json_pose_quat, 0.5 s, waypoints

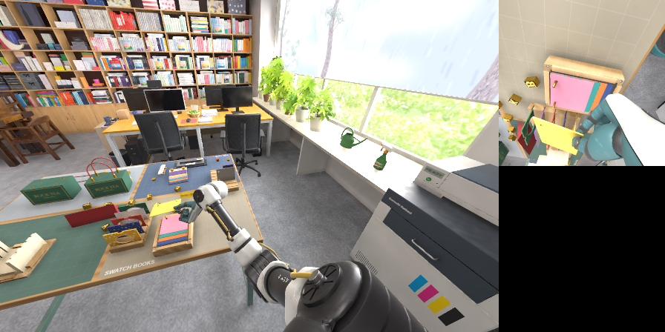R 627 -213 169, 81 58 -9, -18 11 -98, 0, tips 15 41 125, 16 54 126, 6 44 65, -10 42 58, -21 41 53. Base. Head -46 32. Camera 56 -68 712, 59 -60 -54, -72 -70 0
{"arm": {"position": [0.627, -0.213, 0.169], "rotation": [0.626, -0.620, 0.401, -0.250], "gripper": 0.000, "thumb": [0.015, 0.041, 0.125], "index": [0.016, 0.054, 0.126], "middle": [0.006, 0.044, 0.065], "ring": [-0.010, 0.042, 0.058], "little": [-0.021, 0.041, 0.053]}, "base": [0.000, 0.000, 0.000], "head": [-0.799, 0.564]}

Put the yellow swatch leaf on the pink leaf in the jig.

{"arm": {"position": [0.627, -0.224, 0.109], "rotation": [0.632, -0.602, 0.418, -0.253], "thumb": [0.016, 0.047, 0.123], "index": [0.017, 0.048, 0.123], "ring": [-0.010, 0.041, 0.059], "little": [-0.021, 0.040, 0.054]}, "base": [0.000, 0.001, -0.001], "head": [-0.796, 0.564]}
